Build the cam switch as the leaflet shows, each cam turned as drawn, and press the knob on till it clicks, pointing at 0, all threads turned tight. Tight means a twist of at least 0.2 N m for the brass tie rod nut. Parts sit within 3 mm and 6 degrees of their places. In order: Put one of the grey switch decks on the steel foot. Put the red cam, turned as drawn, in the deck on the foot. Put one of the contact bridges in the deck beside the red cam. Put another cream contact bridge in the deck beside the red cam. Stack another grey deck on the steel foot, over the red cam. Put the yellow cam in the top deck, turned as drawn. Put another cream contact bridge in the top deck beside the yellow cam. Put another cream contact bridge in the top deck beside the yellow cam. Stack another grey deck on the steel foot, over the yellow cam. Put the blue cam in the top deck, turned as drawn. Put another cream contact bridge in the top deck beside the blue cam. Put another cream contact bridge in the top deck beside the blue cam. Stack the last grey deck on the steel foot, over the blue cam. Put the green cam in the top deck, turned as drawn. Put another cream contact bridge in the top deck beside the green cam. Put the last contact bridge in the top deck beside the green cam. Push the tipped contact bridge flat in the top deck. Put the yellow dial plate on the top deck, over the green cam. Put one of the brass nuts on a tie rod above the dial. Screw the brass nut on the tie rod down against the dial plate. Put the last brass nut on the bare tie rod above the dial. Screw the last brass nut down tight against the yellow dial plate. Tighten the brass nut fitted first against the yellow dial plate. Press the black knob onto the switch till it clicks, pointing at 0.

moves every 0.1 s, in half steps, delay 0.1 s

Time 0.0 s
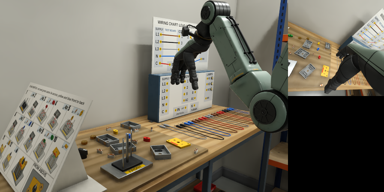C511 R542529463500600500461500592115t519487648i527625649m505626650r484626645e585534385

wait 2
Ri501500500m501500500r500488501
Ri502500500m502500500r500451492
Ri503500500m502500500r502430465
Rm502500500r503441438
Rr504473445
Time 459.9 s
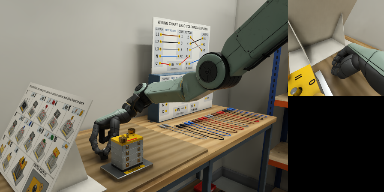C511 R469588444490583445402501520010t519542649i531571650m509571649r487550570e555513411

Rt500501500i500499500m500499500
R500504500t499500500i500501500m500501500
Rt499500500
Rt499499500i500501500m500502500
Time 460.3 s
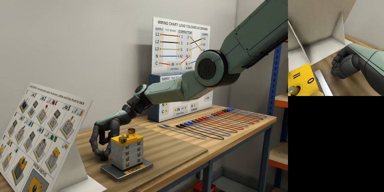C511 R469589444490583445402501520012t520540649i531572650m509571649r487550570e555512411

Ri500501500
Rt500497500i500503500m500505501
Rt500495500i500505500m500507501r500499503
Ri500503500m500507501r500499506
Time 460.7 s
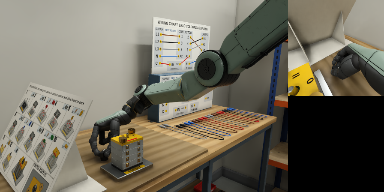C511 R469589444490583445402501520017t519538649i531574650m509574650r487550570e555512411

R500500500t500498500m500502500r500499507
Rm499499500r500499506
Rr500499504
hold
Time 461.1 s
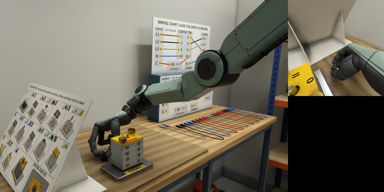C511 R469589444490583445402501520023t519535649i531576650m508578650r487549578e555512411

Rm500499500
Rr500500501
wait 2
R502484505
R502470510501500498500
R503472508506502496500
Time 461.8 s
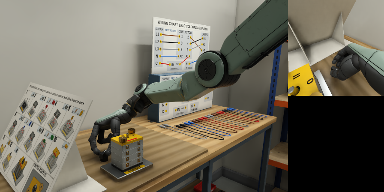C511 R469587445490583445402501520023t519535649i531576650m508576650r487548580e555512411

R502480501513504497500
R500482496518506496500t500498500i500502500m500502500
R501482494522508496500i500503500m500503500
R499486493525508495500
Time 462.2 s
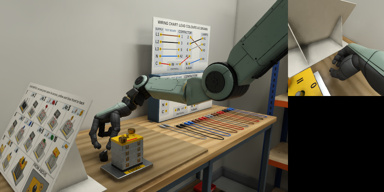C511 R469582446491589455403502524024t519534649i531577650m508577650r487548580e559519404

R498488490526508493500
R498490490527510491500
R499490488530510490500
R497490487532508490500
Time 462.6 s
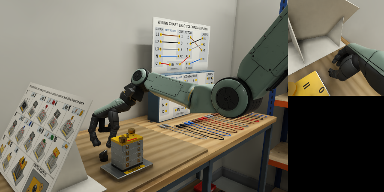C511 R469580445493597475405502531027t519533649i531579650m508579650r487548580e563528393

R497492487531508489500
R499494488528508490500
R498496490527508491500
R497500492522506493500
